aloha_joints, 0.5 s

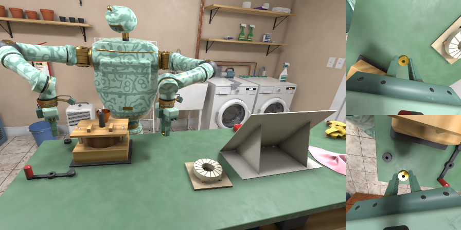R joints 111 56 -120 112 -114 84 -87, 444 -287 99, -1 0 -100, 90 44 -1, 27. L joints 98 38 -98 95 119 -98 23, 512 183 121, 0 -1 -100, 90 44 0, 26. Torso joints 316. Base. Camera 1195 81 493, -90 18 -39, 17 98 6
[1.703, 0.660, -1.705, 1.663, 2.080, -1.711, 0.408, 0.24, 1.940, 0.985, -2.087, 1.954, -1.988, 1.459, -1.515, 0.24, 0.316, 0.000, 0.000, 0.000]

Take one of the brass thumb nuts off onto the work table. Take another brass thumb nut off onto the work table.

[1.481, 0.801, -1.615, 1.581, 1.888, -1.623, -0.303, 0.00, 1.756, 1.035, -2.098, 1.911, -2.087, 1.303, -1.230, 0.00, 0.316, 0.000, 0.000, 0.000]
